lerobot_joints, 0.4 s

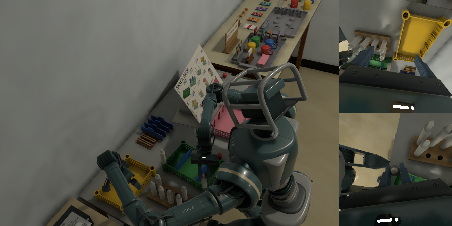R joints 79 11 -86 122 -96 65 -3, 224 118 121, -21 48 -85, 92 40 0, 23. L joints 101 61 -91 89 -71 93 -65, 478 316 197, -3 -26 -97, 100 -8 -1, 110. Torso joints 262. Base. Camera -150 789 1291, 43 -57 -70, -85 -52 -10
{"right_j1.pos": 79.3, "right_j2.pos": 11.1, "right_j3.pos": -85.8, "right_j4.pos": 122.3, "right_j5.pos": -95.9, "right_j6.pos": 65.5, "right_j7.pos": -3.4, "right_grip.pos": 21, "left_j1.pos": 101.4, "left_j2.pos": 61.4, "left_j3.pos": -91.1, "left_j4.pos": 89.1, "left_j5.pos": -70.7, "left_j6.pos": 93.2, "left_j7.pos": -64.8, "left_grip.pos": 100, "t1.pos": 262.2, "forward.pos": 0.0, "left.pos": 0.0, "turn_left.pos": 0.0}

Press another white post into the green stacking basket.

{"right_j1.pos": 79.3, "right_j2.pos": 11.1, "right_j3.pos": -86.1, "right_j4.pos": 122.5, "right_j5.pos": -96.3, "right_j6.pos": 65.5, "right_j7.pos": -3.2, "right_grip.pos": 31, "left_j1.pos": 101.3, "left_j2.pos": 61.4, "left_j3.pos": -91.1, "left_j4.pos": 89.1, "left_j5.pos": -70.8, "left_j6.pos": 93.1, "left_j7.pos": -64.8, "left_grip.pos": 100, "t1.pos": 262.3, "forward.pos": -0.1, "left.pos": -0.1, "turn_left.pos": 0.0}
